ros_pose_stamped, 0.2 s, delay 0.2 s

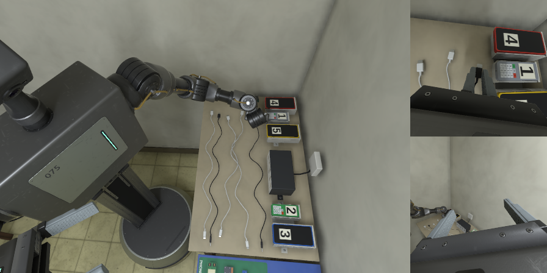R 389 -67 746, 36 93 -7, 86 -30 41, 110. L 263 709 67, -25 58 -77, 92 40 0, 15. Base. Camera 569 10 1104, -37 36 -86, 78 62 -7
right_pose: {position: {x: 0.3886, y: -0.0669, z: 0.7460}, orientation: {x: -0.504, y: -0.530, z: -0.631, w: 0.259}}
right_gripper: {position: 0.1100}
left_pose: {position: {x: 0.2629, y: 0.7087, z: 0.0668}, orientation: {x: -0.517, y: -0.787, z: -0.185, w: 0.281}}
left_gripper: {position: 0.0149}
base: {forward: 0.0000, left: 0.0000, turn_left: 0.000}

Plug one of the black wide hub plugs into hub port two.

right_pose: {position: {x: 0.3891, y: -0.0670, z: 0.7461}, orientation: {x: -0.504, y: -0.530, z: -0.631, w: 0.259}}
left_pose: {position: {x: 0.3073, y: 0.6511, z: 0.0820}, orientation: {x: -0.667, y: -0.663, z: -0.242, w: 0.238}}
left_gripper: {position: 0.0000}
